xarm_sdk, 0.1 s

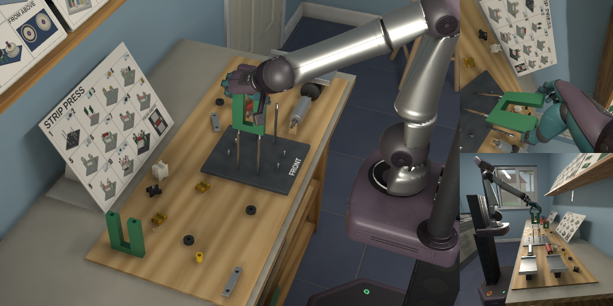R 459 -16 289, 0 -62 -79, 100 0 0, 83, tips 15 -1 124, 21 96 125, 4 97 125, -12 91 122, -27 92 108. Base. Camera 15 1202 1237, 28 -70 -66, -93 -38 0
arm.set_servo_cartesian([458.9, -16.1, 288.7, -179.8, 38.2, 90.4])
arm.set_gripper_position(735)
arm.move_thumb(15.1, -1.4, 124.5)
arm.move_index(21.0, 96.3, 125.1)
arm.move_middle(4.2, 96.9, 125.2)
arm.move_ring(-12.4, 91.4, 121.6)
arm.move_little(-27.2, 91.9, 108.2)
base.move(0.0, 0.0, 0.0)

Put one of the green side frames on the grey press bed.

arm.set_servo_cartesian([458.7, -15.7, 284.3, -179.7, 38.3, 90.0])
arm.set_gripper_position(601)
arm.move_thumb(14.3, 16.1, 125.5)
arm.move_index(20.3, 84.5, 126.1)
arm.move_middle(4.2, 90.9, 125.2)
arm.move_ring(-12.4, 91.2, 121.6)
arm.move_little(-27.3, 93.0, 108.2)
